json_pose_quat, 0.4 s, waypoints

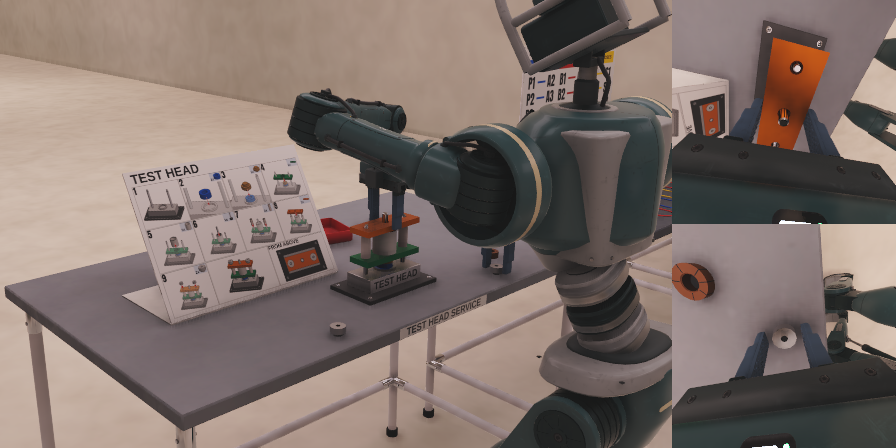R 341 -230 20, 0 0 -100, -100 0 0, 44. L 456 6 144, 0 -1 -100, -100 0 0, 54. Base. Camera -645 1149 628, 71 -64 -30, -67 -74 0
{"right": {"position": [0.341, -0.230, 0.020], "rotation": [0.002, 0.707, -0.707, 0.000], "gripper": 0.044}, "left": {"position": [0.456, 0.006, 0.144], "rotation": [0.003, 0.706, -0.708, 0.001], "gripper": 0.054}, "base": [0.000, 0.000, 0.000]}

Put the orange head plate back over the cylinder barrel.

{"right": {"position": [0.341, -0.230, 0.017], "rotation": [0.002, 0.704, -0.710, 0.000]}, "left": {"position": [0.456, 0.006, 0.140], "rotation": [0.001, 0.703, -0.711, -0.001], "gripper": 0.044}}
